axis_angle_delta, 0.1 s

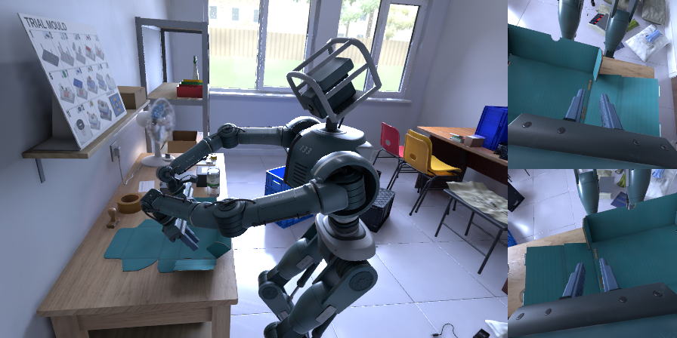R 469 -161 70, -61 0 -80, -1 100 1, 28. L 467 56 73, -60 -2 -80, -2 100 -1, 28. Base. Camera 370 893 703, -10 -92 -38, -99 9 6

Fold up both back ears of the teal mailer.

right position: 2.2 -0.4 1.6; rotation: 0.11 -0.99 -0.07 13.5; gripper: 3.1
left position: 2.1 0.5 1.7; rotation: -0.07 -0.99 0.07 14.0; gripper: 3.1
base: 0.0 0.0 0.0
